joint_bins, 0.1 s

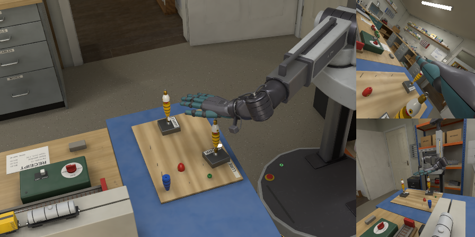R joints -32 91 110 -63 -88 88, 671 166 155, 25 -36 -90, 51 -74 44, 26, tips 56 104 74, 27 140 93, 4 150 97, -17 142 92, -40 121 81. Torso joints 655. Base. Camera 1094 1246 1126, -23 -74 -63, -93 35 -7

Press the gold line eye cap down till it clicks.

127 133 122 128 125 124 71 128 128 128 128 128 128 128 128 128 128 128 128 128 128 128 128 128 128 128
